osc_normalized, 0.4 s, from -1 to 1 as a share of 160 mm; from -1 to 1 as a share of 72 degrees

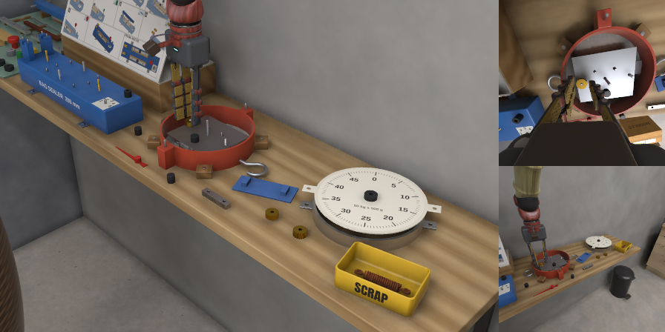R 689 -33 60, -1 0 -100, -29 -96 0, 32. Camera -236 -845 723, 68 48 -55, 58 -82 0

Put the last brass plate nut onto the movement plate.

[-0.129, -0.267, 0.215, -0.001, 0.003, 0.169, 0.52]
